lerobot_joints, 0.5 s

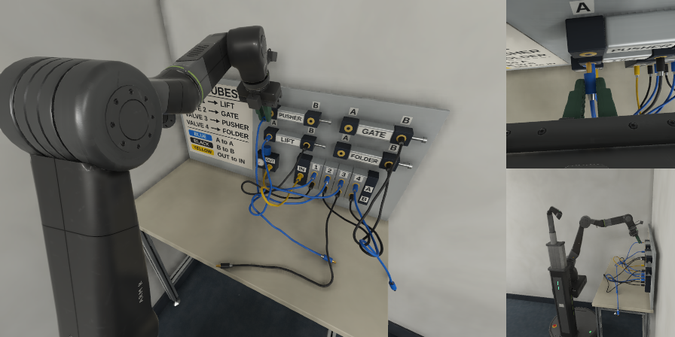R joints 77 33 48 -6 73 14, 121 -656 1142, 0 -45 -89, -100 0 0, 13. Torso joints 361. Base. Head -63 37. Camera -131 -80 1417, 36 -71 -60, -89 -45 0
{"j1.pos": 76.9, "j2.pos": 32.8, "j3.pos": 48.4, "j4.pos": -6.2, "j5.pos": 72.7, "j6.pos": 13.6, "grip.pos": 12, "t1.pos": 361.3, "forward.pos": 0.0, "left.pos": 0.0, "turn_left.pos": 0.0, "pan.pos": -63.1, "tilt.pos": 37.1}

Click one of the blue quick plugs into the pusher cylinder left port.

{"j1.pos": 77.7, "j2.pos": 37.0, "j3.pos": 42.0, "j4.pos": -5.6, "j5.pos": 74.5, "j6.pos": 12.7, "grip.pos": 0, "t1.pos": 361.3, "forward.pos": 0.0, "left.pos": 0.0, "turn_left.pos": 0.0, "pan.pos": -62.9, "tilt.pos": 37.1}
